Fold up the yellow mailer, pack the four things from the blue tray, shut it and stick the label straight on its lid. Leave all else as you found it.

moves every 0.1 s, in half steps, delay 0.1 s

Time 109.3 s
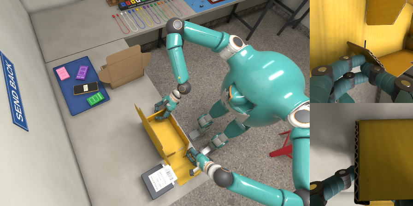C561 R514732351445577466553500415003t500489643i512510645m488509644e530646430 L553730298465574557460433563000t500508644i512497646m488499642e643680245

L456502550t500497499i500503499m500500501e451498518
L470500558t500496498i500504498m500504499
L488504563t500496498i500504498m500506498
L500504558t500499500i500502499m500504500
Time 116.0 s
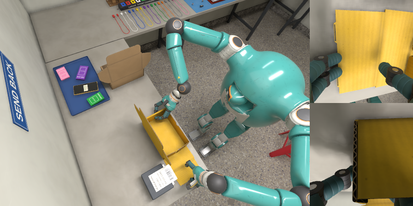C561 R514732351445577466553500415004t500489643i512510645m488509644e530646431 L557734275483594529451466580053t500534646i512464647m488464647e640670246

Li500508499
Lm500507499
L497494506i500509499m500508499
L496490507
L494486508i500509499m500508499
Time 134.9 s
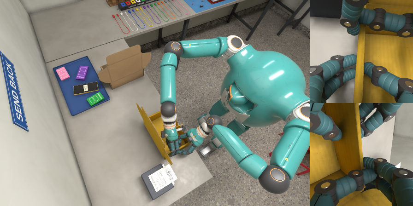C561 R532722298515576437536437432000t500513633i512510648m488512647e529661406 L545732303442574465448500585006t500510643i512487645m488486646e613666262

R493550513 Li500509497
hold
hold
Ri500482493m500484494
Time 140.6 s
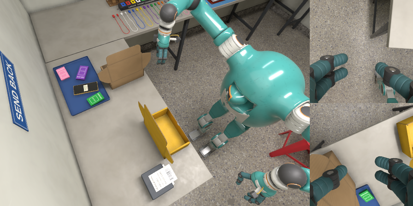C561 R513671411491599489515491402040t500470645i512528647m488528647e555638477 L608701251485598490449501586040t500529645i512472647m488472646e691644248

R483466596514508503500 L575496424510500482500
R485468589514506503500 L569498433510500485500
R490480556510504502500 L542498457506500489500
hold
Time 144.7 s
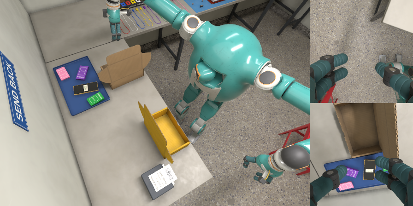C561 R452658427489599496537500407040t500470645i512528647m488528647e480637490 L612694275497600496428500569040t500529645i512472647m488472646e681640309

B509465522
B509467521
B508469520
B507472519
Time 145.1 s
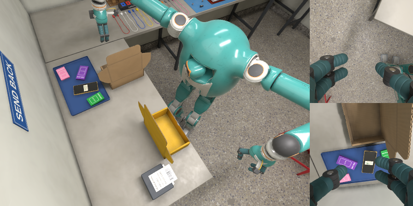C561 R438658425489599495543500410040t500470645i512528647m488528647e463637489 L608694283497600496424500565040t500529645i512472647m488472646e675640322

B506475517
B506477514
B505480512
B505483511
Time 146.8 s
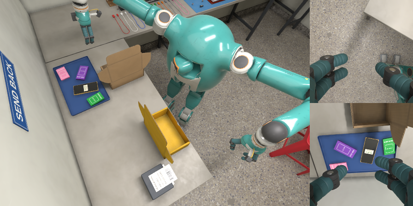C561 R423658420489599494550500413040t500470645i512528647m488528647e445637487 L604694292497600496419500559040t500529645i512472647m488472646e668640335

Rt500462500i500537500m500540500
Rt500441489i500558491m500554494
Rt500444480i500552485m500554484
Rt500462479i500537483m500537482
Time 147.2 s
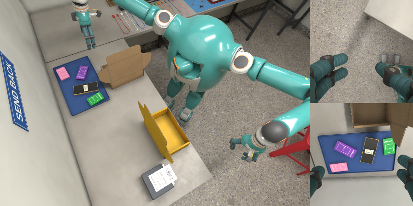C561 R423658420489599494550500413126t500417639i512580643m488579644e445637487 L604694292497600496419500559040t500529645i512472647m488472646e668640335

Ri500523486m500524485
Rt500490492m500512491
hold
hold
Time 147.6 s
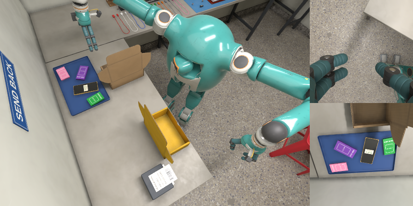C561 R423658420489599494550500413126t500399626i512602629m488601629e445637487 L604694292497600496419500559040t500529645i512472647m488472646e668640335

R492522494501486499500t500504503i500494503m500495503
R482546487503470500500t500512510i500486508m500487508
R478556482503464500500t500512510m500487508
R479552484504464499500t500508507i500495504m500499501
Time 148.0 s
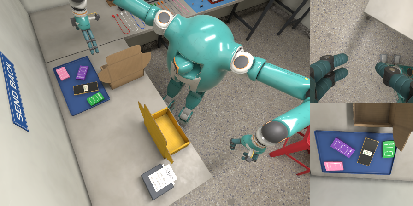C561 R420665418491599494564501423126t500407633i512591635m488591636e444638487 L604694292497600496419500559040t500529645i512472647m488472646e668640335

R479552484503464497500t500505503i500495502m500495502
R481554482501466499500t500502501i500497502m500497502
R479554484503466500500t500505503i500494503m500493504
R479554484504464499500t500513507i500489506m500488506
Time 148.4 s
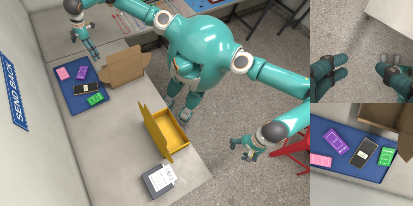C561 R416677414494600494582502443126t500412637i512587638m488587638e443642485 L604694292497600496419500559040t500529645i512472647m488472646e668640335

R479552484504464499500t500499500i500499501m500499501
R479552484503466500500t500501501i500499501m500498501
R482552484503466500500t500494497i500505498m500505498
R482554484503466500500
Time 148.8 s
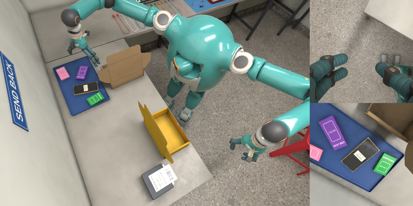C561 R411688411496600495594502467126t500415639i512584640m488583641e440646481 L604694292497600496419500559040t500529645i512472647m488472646e668640335

R479554484504464499500
R479552484504464499500
R479552484501466499500
R481554482501466499500e492520477
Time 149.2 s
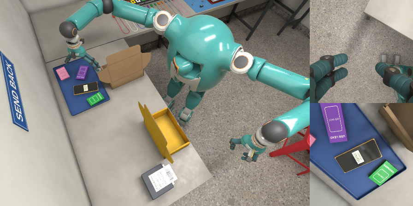C561 R407700407498600497600501493126t500413638i512586639m488586639e438652476 L604694292497600496419500559040t500529645i512472647m488472646e668640335

R481554485503464500500
R481552482503464500500
R481552482504464499500
R481550485504468499500
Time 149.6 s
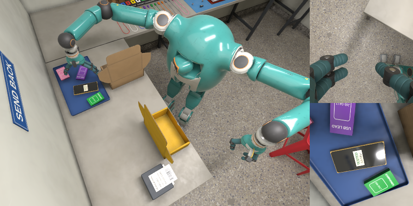C561 R403711403500600499598500520126t500413638i512586639m488586639e437657470 L604694292497600496419500559040t500529645i512472647m488472646e668640335

R489532491503480500500
hold
hold
hold
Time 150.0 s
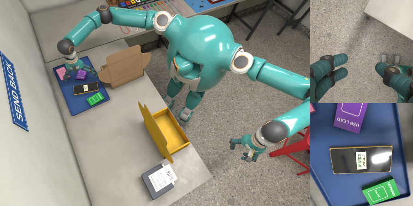C561 R401716402500600500596500529126t500413638i512586639m488586639e436659468 L604694292497600496419500559040t500529645i512472647m488472646e668640335

hold
Re501482501
Re501470499
Re503470500
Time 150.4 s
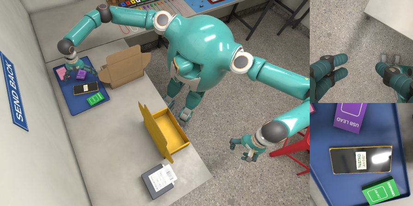C561 R402716402500600500596500528126t500413638i512586639m488586639e437656468 L604694292497600496419500559040t500529645i512472647m488472646e668640335

Re502472496
Re504468499
R499498499e504470496
Re504472496
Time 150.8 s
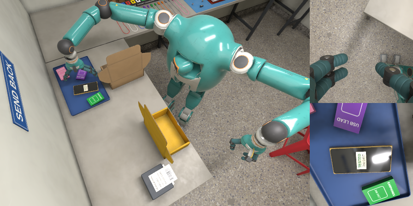C561 R401716402500600500596500528126t500413638i512586639m488586639e437650467 L604694292497600496419500559040t500529645i512472647m488472646e668640335

Re504474496
Re504476496
Re506472495
Re506472492
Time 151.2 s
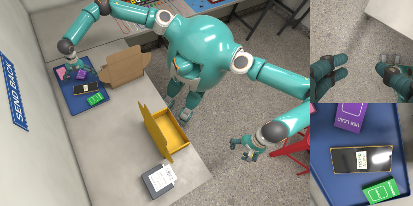C561 R401716402500600500596500528126t500413638i512586639m488586639e438644465 L604694292497600496419500559040t500529645i512472647m488472646e668640335

Re506474492
R500500500e506476492
Re507472490
Re507472487
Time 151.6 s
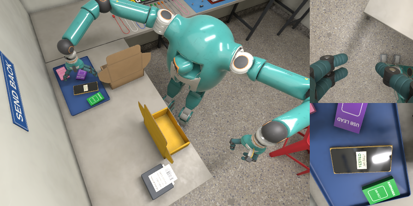C561 R401715402500600500596500528126t500413638i512586639m488586639e439638463 L604694292497600496419500559040t500529645i512472647m488472646e668640335

R500500500500498500500
hold
hold
hold
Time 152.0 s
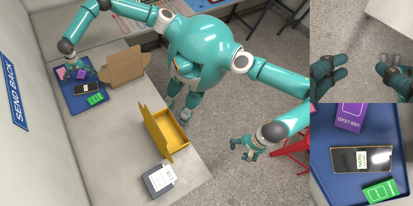C561 R401716402500600500596500529126t500413638i512586639m488586639e440636462 L604694292497600496419500558040t500529645i512472647m488472646e668640334

R503534489e498506483
R508570476500502500500e494518464
R506580475
R505570482
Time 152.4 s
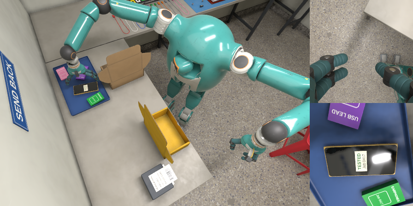C561 R403727398500600500596500528126t500413638i512586639m488586639e439640456 L604694292497600496419500559040t500529645i512472647m488472646e668640335

R503560492
R501550499
R500528500
R500510500
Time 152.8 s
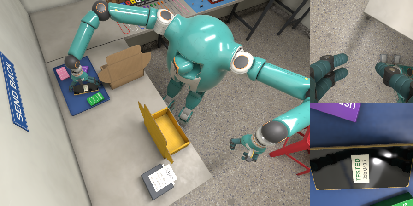C561 R403737397500600500596500528126t500413638i512586639m488586639e438645453 L604694292497600496419500559040t500529645i512472647m488472646e668640335

hold
hold
R500502500
R500506500
R500510500
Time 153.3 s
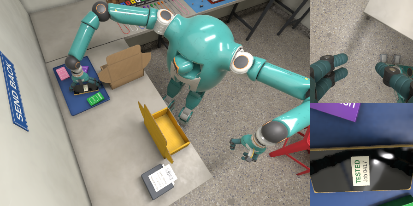C561 R403738397500600500596500528126t500413638i512586639m488586639e438645453 L604694292497600496419500559040t500529645i512472647m488472646e668640335

R500512500
R500498500
hold
hold
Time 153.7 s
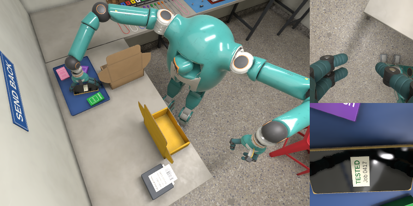C561 R403738397501600500596499528126t500412637i512587639m488586639e438646453 L604694292497600496419500559040t500529645i512472647m488472646e668640334

hold
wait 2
Rt500505503i500493504m500494504
R500498500t500511508i500487508m500488508
R500496500t500511507m500487507
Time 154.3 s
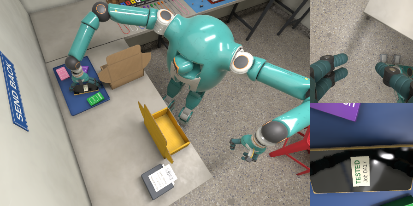C561 R403738397500600500596500528126t500415639i512585640m488585640e438645453 L604694292497600496419500559040t500529645i512472647m488472646e668640335

Ri500493503m500496502
R499500501t500502500i500498500m500497500
Rt500506502i500495501m500494502
Rt500509503i500492503m500491504
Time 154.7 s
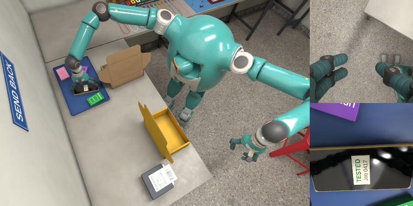C561 R403737397500600500596500528126t500418642i512581642m488581642e438645454 L604694292497600496419500559040t500529645i512472647m488472646e668640335

hold
Rt500510504i500491504m500490504
hold
R499494499
R500464497m500491504
R500430494499504501500
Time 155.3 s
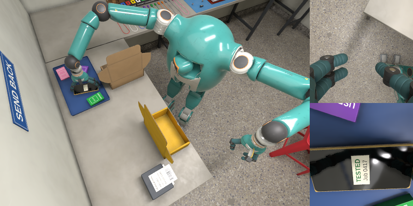C561 R403734397500600500596500528126t500419642i512580643m488580643e438644454 L603694292497600496419500559040t500529645i512472647m488472646e668640335

R500408486499512501500
R499402476500520500500e510460490
R500402456500524500500
R505408441500526500500
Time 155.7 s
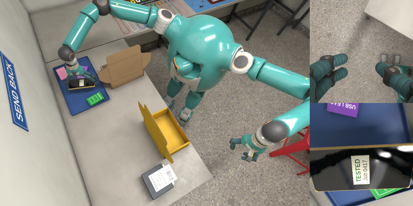C561 R403714392500600499599500515126t500419642i512580643m488580643e440636454 L604694292497600496419500559040t500529645i512472647m488472646e668640335

R516422435501526501500
R529436434500526500500
R549458441500526500500e514478462
R567478448500526500500e515474472
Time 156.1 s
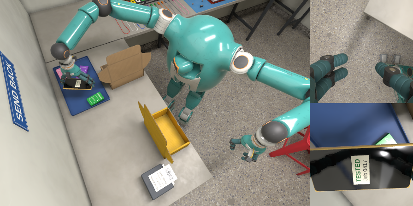C561 R409700378500600500600500495126t500419642i512580643m488580643e443631444 L604694292497600496419500558040t500529645i512472647m488472646e668640335

R583494454500526500500e513476482
R593502459499526499500t500511505i500493503m500493503e513476485
R600514466500526500500
R601514473500526500500
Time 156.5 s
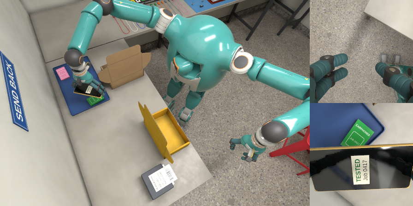C561 R428701370499600500597501476126t500419642i512580643m488580643e446626440 L604694292497600496419500559040t500529645i512472647m488472646e668640335

R605516483499526499500
R606514493499526499500e513476496
R606512505499526499500e514474495
R607514515499526499500e516472496
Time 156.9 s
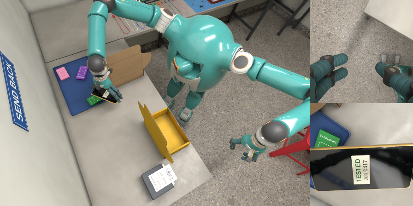C561 R451704368499600500591501458126t500419642i512580643m488580643e449622439 L604694292497600496419500559040t500529645i512472647m488472646e668640335

R604516523499526499500
R605514527499526499500
R605514530500526497500
R604512526501526499500e523474475
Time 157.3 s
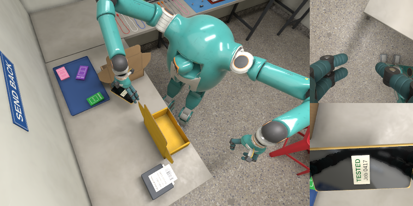C561 R474707374499600500581500441126t500419642i512580643m488580643e452617438 L604694292497600496419500559040t500529645i512472647m488472646e668640334

R600512516501528499500e531472460
R598512502499528499500e537476449
R594516483500526497500e542486433
R586512466500526497500e550492425
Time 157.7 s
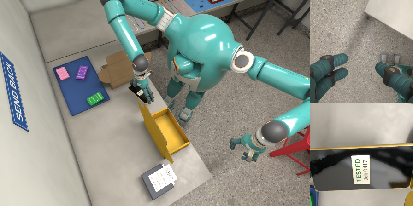C561 R495711375499600500568501426126t500419642i512580643m488580643e460612426 L604694292498600496419500558040t500529645i512472647m488472646e668640334

R578510443500526500500e556500417
R573510423500522500500e561506416
R566508413499518499500
R558504407499514499500
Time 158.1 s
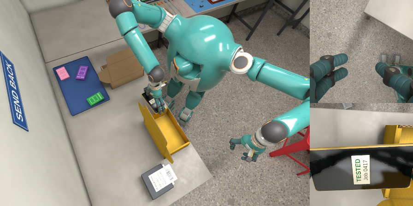C561 R511713360499600501554501416126t500419642i512580643m488580643e473613408 L604694292498600496419500559040t500529645i512472647m488472646e668640335

R551502403499510499500
R547504401500506500500e559540434
R543504402e561542440
R538510406e557548447
